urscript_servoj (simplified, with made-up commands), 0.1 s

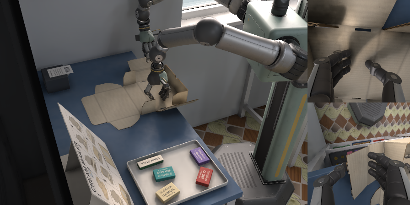R joints 109 50 -120 82 -71 35 15, 553 -315 854, -12 35 -93, -29 88 37, 45, tips 0 -33 145, 23 30 146, 0 30 147, -23 30 146. L joints 114 -2 -129 85 -52 27 15, 545 -16 819, -1 0 -100, 95 30 -1, 33, tips 0 24 143, 23 -27 145, 0 -26 145, -23 -27 145. Torso joints 624. Base. Camera 717 1273 1820, -9 -78 -62, -99 11 1
right: servoj([1.8991, 0.8710, -2.0945, 1.4363, -1.2355, 0.6143, 0.2662])
right: rq_move(163)
right: set_thumb([0.000, -0.033, 0.145])
right: set_index([0.023, 0.030, 0.146])
right: set_middle([0.000, 0.030, 0.147])
right: set_ring([-0.023, 0.030, 0.146])
left: servoj([1.9852, -0.0291, -2.2487, 1.4803, -0.9101, 0.4792, 0.2580])
left: rq_move(188)
left: set_thumb([0.000, 0.024, 0.143])
left: set_index([0.023, -0.027, 0.145])
left: set_middle([0.000, -0.026, 0.145])
left: set_ring([-0.023, -0.027, 0.145])
set_torso([0.624])
set_base([0.000, 0.000, 0.0000])

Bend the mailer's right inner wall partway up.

right: servoj([1.9193, 0.8668, -2.0717, 1.4649, -1.2584, 0.6173, 0.2986])
right: rq_move(169)
right: set_thumb([0.000, -0.030, 0.144])
right: set_index([0.023, 0.029, 0.146])
right: set_middle([0.000, 0.031, 0.147])
left: servoj([1.9632, -0.0373, -2.2603, 1.4731, -0.9037, 0.4603, 0.2635])
left: rq_move(179)
left: set_thumb([0.000, 0.029, 0.145])
left: set_index([0.023, -0.028, 0.146])
left: set_middle([0.000, -0.027, 0.146])
left: set_ring([-0.023, -0.027, 0.146])
set_torso([0.623])
set_base([0.000, 0.000, 0.0002])
